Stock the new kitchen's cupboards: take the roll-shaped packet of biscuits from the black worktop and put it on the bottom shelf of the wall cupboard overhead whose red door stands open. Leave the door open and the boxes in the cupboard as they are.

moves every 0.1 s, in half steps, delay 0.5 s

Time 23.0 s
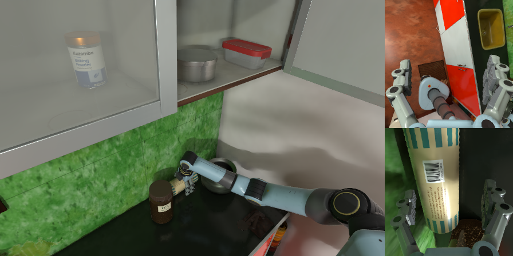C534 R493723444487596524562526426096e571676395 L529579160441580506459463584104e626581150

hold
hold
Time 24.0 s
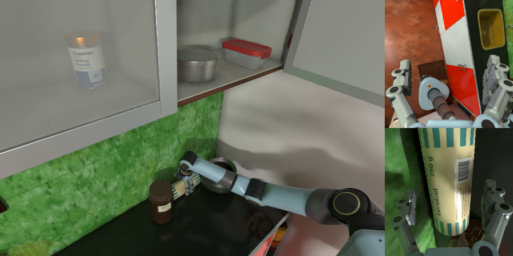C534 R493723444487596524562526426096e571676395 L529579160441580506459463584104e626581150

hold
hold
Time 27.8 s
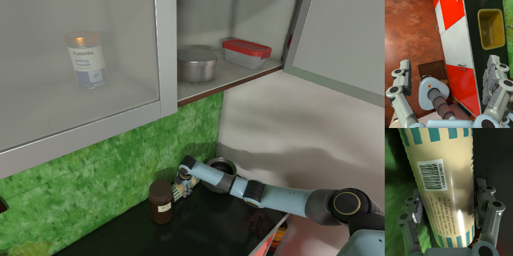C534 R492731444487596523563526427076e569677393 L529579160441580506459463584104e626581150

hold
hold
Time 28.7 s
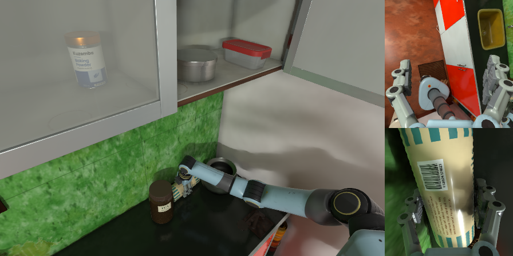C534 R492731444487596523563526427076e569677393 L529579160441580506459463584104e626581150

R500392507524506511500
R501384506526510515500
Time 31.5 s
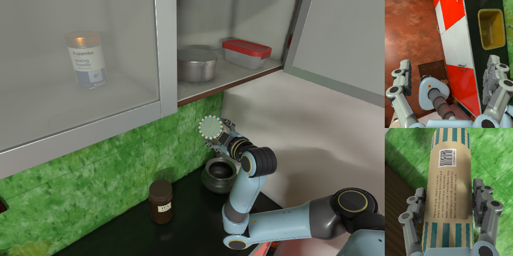C534 R524603398466525591446574459071e540670349 L529579160441580506459464584104e626581150

R543388504499510538500
R531384515497510537500
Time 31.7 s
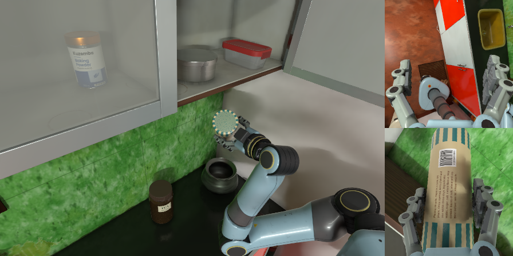C534 R532596393465525590437565457071e536662340 L529579160441580506459464584104e626581150

R522384522498510535500
R515384529500508536500
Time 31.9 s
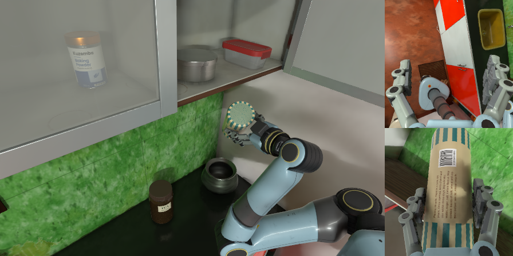C534 R539588390462522590429555457071e532651333 L529579160441580506459464584104e626581150

R512388532500508533500
R511392534498506532500
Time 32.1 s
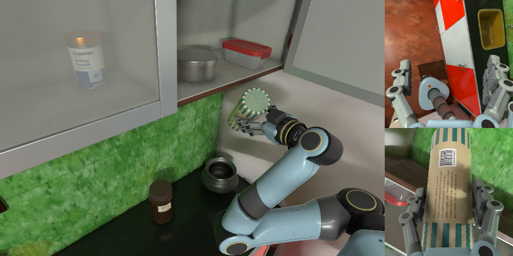C534 R545577389462519591421544458071e530639331 L529579160441580506459463584104e626581150

R508398534497506529500
R506412530496502524500
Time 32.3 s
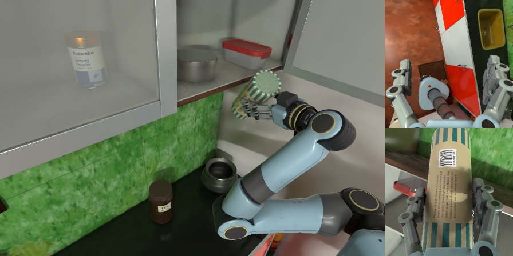C534 R547565391463516592414533460071e529628335 L529579160441580506459463584104e626581150

R504428527497500519500
R506446521499500516500
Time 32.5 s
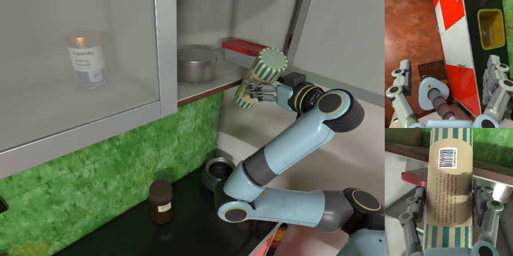C534 R549554394465512593410522463072e529618341 L529579160441580506459463584104e626581150

R504462515499500512500
R502478508500500507500
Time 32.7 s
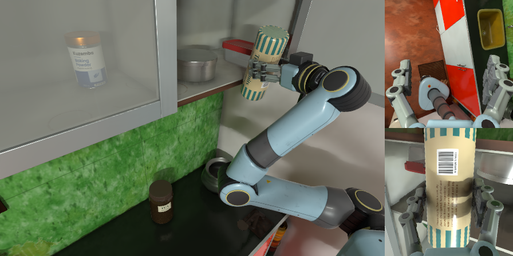C534 R550543398466510593407511465071e531609346 L529579160441580506459463584104e626581150

hold
hold
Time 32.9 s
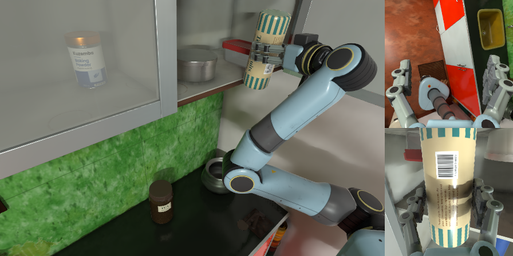C534 R550535401466510594406503466071e533601350 L529579160441580506459463584104e626581150

hold
R494498506498502499500
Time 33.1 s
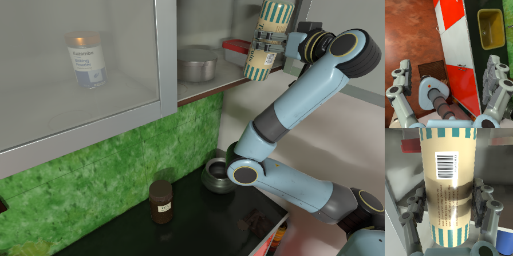C534 R550530403466509594406497466071e535596353 L529579160441580506459463584104e626581150

R487500513495504497500
R478500519493506493500
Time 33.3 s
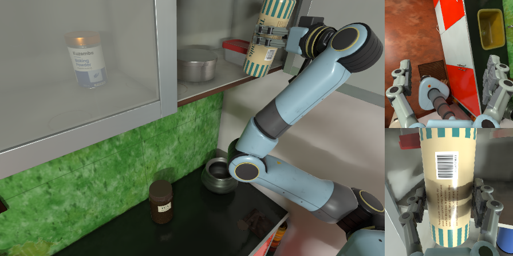C534 R551528404466509594406495466071e536594354 L529579160441580506459463584104e626581150

R472502525491506492500
R468500530489508491500
R466500533489510491500
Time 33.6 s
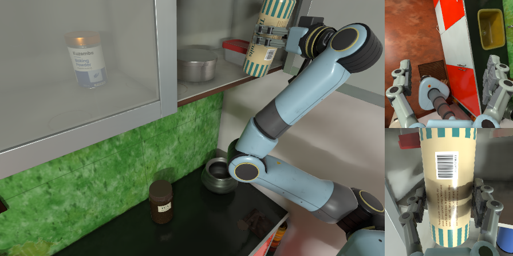C534 R550528404466508594406495466071e536595354 L529579160441580506459463584104e626581150

R462500535489510491500
R461502537492508494500
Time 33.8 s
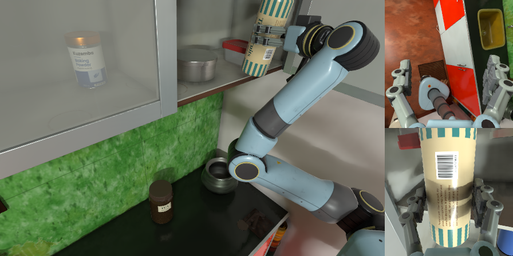C534 R549528405467510594406496467071e536595354 L529579160441580506459463584104e626581150

R464500536497506498500
R469500537
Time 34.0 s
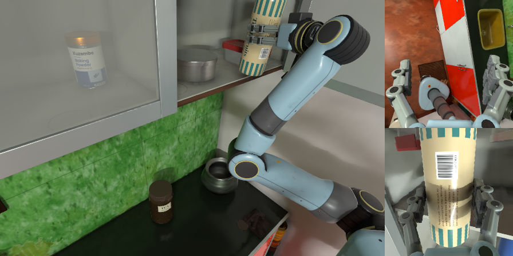C534 R546528407470515594405498470071e537594356 L529579160441580506459463584104e626581150

R475502531500502500500
R479506524
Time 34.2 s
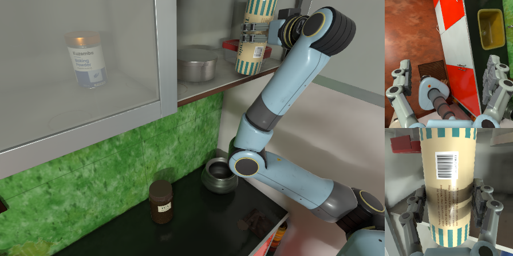C534 R542528411474520594404500473071e537594357 L529579160441580506459463584104e626581150

R486508514
R492508509
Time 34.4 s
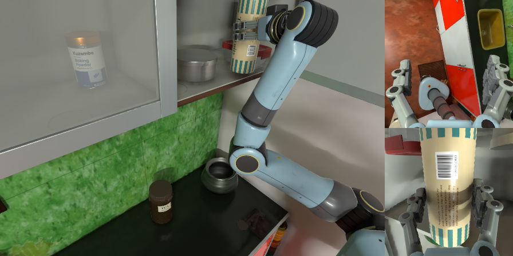C534 R538529415478524595403502477071e538593359 L529579160441580506459463584104e626581150

R497506505
hold
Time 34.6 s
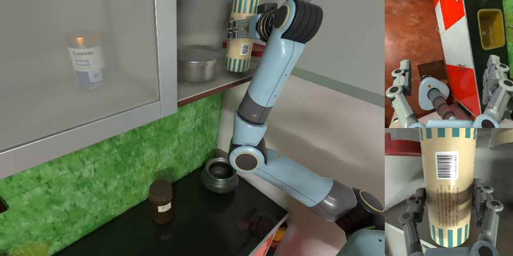C534 R535529419479524595402502478071e538594362 L529579160441580506459463584104e626581150

hold
hold
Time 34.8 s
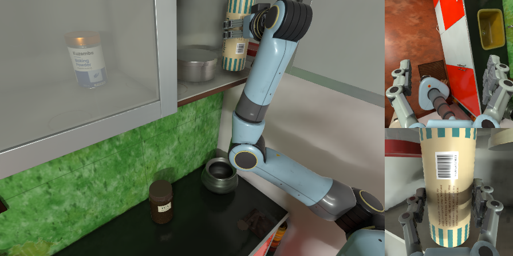C534 R532530422480525595402502479071e538595363 L529579160441580506459463584104e626581150

hold
hold
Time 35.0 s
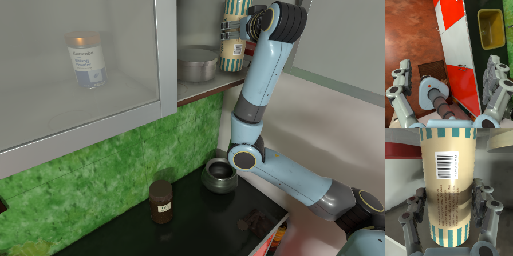C534 R531531423480525595402502479071e538596364 L529579160441580506459463584104e626581150

R501496498
hold
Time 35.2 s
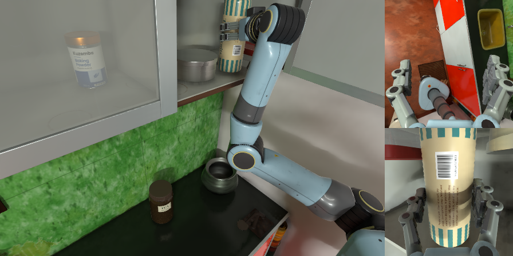C534 R531531423480525595402502479071e538596365 L529579160441580506459463584104e626581150

hold
R503498499
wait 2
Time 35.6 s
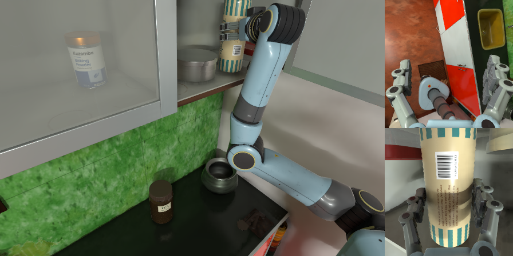C534 R531531423480525595402502479071e538596365 L529579160441580506459463584104e626581150

R501502498
R501504498
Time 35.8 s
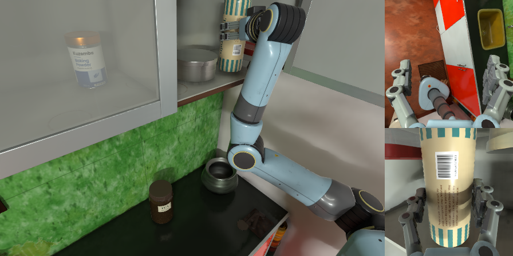C534 R531531423480525595402502479071e538596364 L529579160441580506459463584104e626581150

R500506500
R502506501
R503506499
R501506498
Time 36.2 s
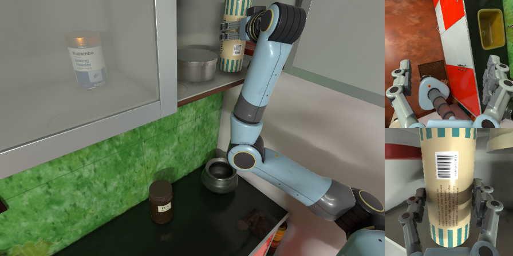C534 R531531423480525595402502479071e538596364 L529579160441580506459463584104e626581150

R501506498
R500506500
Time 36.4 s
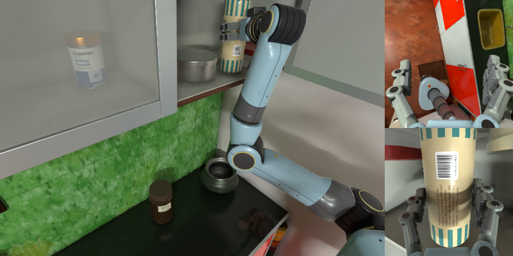C534 R531532423480524595402502478071e538597364 L529579160441580506459463584104e626581150

R500498500
hold
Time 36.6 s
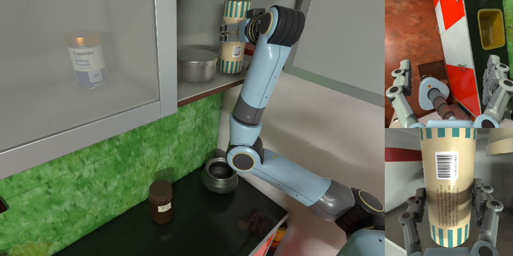C534 R531532423480524595402502478071e538597365 L529579160441580506459463584104e626581150

hold
hold
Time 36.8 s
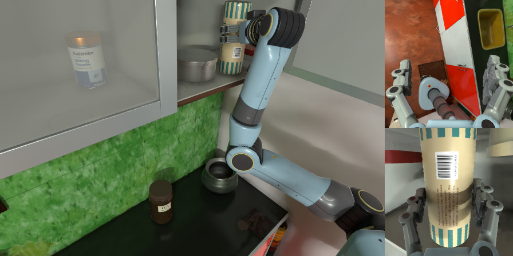C534 R531533423480524595402502478071e538598365 L529579160441580506459463584104e626581150

hold
hold
